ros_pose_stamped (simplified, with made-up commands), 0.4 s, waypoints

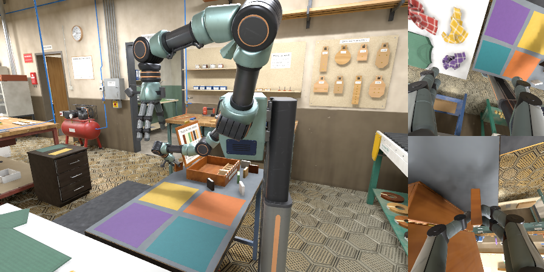R 510 -467 874, -33 -62 -71, 89 -47 0, 11, tips 0 -14 145, 12 14 147, -12 14 147. L 315 327 1307, 0 0 -100, 0 -100 0, 126, tips 0 75 145, 12 -74 147, -12 -74 147. Base. Camera 23 971 1458, 19 -95 -24, -98 -20 0
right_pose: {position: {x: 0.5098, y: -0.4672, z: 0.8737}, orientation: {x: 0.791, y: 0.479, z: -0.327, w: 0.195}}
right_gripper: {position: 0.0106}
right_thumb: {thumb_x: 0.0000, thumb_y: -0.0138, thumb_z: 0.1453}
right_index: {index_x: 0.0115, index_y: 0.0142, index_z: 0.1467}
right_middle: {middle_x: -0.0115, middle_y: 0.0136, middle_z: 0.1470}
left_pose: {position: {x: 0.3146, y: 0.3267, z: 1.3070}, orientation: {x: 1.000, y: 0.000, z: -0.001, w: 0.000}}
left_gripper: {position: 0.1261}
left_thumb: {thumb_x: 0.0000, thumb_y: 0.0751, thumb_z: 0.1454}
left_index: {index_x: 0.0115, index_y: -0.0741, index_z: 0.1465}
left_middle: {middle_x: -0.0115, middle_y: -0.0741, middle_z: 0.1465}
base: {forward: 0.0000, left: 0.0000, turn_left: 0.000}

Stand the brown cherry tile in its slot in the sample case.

right_pose: {position: {x: 0.5266, y: -0.3511, z: 0.8954}, orientation: {x: 0.800, y: 0.518, z: -0.254, w: 0.163}}
right_gripper: {position: 0.0000}
right_thumb: {thumb_x: 0.0000, thumb_y: 0.0023, thumb_z: 0.1381}
right_index: {index_x: 0.0115, index_y: 0.0019, index_z: 0.1419}
right_middle: {middle_x: -0.0115, middle_y: 0.0006, middle_z: 0.1420}
left_pose: {position: {x: 0.3150, y: 0.3272, z: 1.3160}, orientation: {x: 1.000, y: 0.000, z: -0.001, w: 0.000}}
base: {forward: -0.0001, left: -0.0001, turn_left: 0.000}
